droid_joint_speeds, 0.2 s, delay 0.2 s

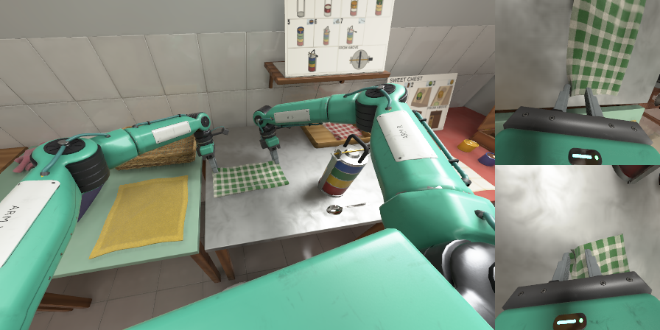R joints 95 36 -118 77 -76 91 -47, 615 -315 28, -36 -20 -91, -93 12 34, 30. L joints 87 3 -105 55 118 -84 -49, 642 -38 31, -36 -12 -92, -93 13 35, 30. Torso joints 583. Base. Camera 133 -26 574, 65 -21 -73, -30 -95 0

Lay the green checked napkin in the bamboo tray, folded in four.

[0.17, 0.04, 0.04, 0.10, -0.22, -0.15, 0.10, 0.69, 0.05, -0.17, 0.09, -0.47, 0.03, -0.25, -0.17, 0.69, 0.000, 0.000, 0.000, 0.00]
